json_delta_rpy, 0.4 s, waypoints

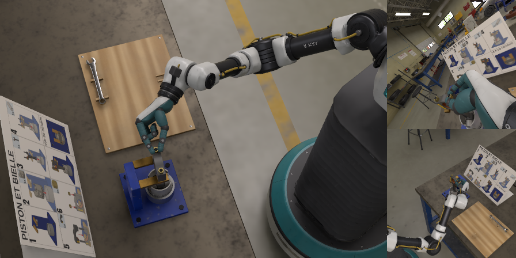R 659 -315 223, 45 86 -24, 87 -48 -6, 0, tips 15 36 124, 16 57 126, 6 45 63, -10 42 56, -22 42 51. Base. Camera 1065 254 1751, -30 -32 -90, -77 64 3

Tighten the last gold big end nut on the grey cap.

{"arm": {"position": {"x": -0.1, "y": 0.0, "z": 0.2}, "rotation": {"roll": 0.1, "pitch": 0.1, "yaw": -2.0}, "thumb": {"thumb_x": 6.4, "thumb_y": 31.0, "thumb_z": -15.0}, "index": {"index_x": 6.7, "index_y": -35.3, "index_z": -19.2}, "middle": {"middle_x": 0.0, "middle_y": -0.1, "middle_z": -0.2}, "ring": {"ring_x": -0.1, "ring_y": 0.2, "ring_z": -0.1}, "little": {"little_x": 0.4, "little_y": 0.0, "little_z": -0.1}}, "base": {"forward": 0.1, "left": 0.0, "turn_left": 0.0}}
